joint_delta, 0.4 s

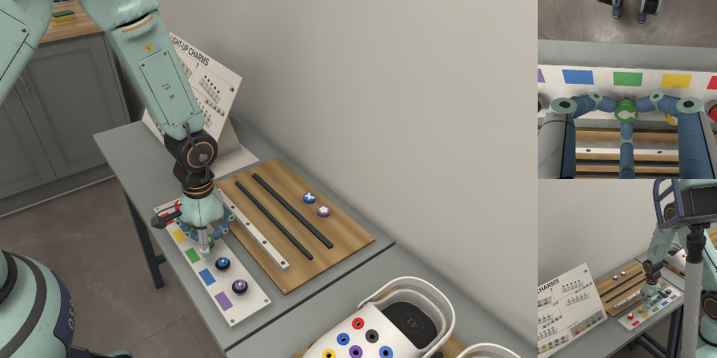R joints -7 31 128 -3 14 -62, 356 46 17, 0 0 -100, 32 95 0, 28, tips 0 -24 132, 19 9 132, -19 10 133. Torso joints 287. Base. Camera 240 -521 640, 33 71 -63, 90 -43 -2

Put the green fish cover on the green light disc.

R500499500500501500499t500499500i500501500m500501500
